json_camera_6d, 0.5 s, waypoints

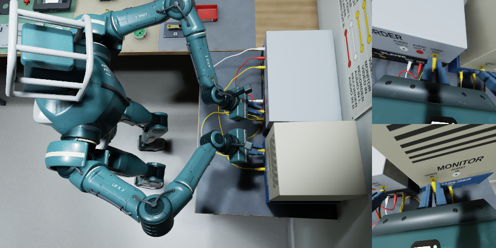R 254 91 1103, 82 17 54, 0 95 -30, 11. L 261 -49 1142, 83 22 52, -6 95 -30, 10. Base. Camera 1239, -10 -30 -95
{"right": {"position": [0.254, 0.091, 1.103], "rotation": [0.567, -0.246, -0.786, -0.003, 0.954, -0.301], "gripper": 0.011}, "left": {"position": [0.261, -0.049, 1.142], "rotation": [0.558, -0.223, -0.800, -0.058, 0.951, -0.305], "gripper": 0.010}, "base": [0.000, 0.000, 0.000]}

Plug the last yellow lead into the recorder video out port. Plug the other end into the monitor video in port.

{"right": {"position": [0.274, 0.091, 1.101], "rotation": [0.532, -0.253, -0.808, 0.003, 0.955, -0.297], "gripper": 0.000}, "left": {"position": [0.281, -0.049, 1.140], "rotation": [0.523, -0.231, -0.820, -0.058, 0.951, -0.304], "gripper": 0.000}, "base": [0.000, 0.000, 0.000]}
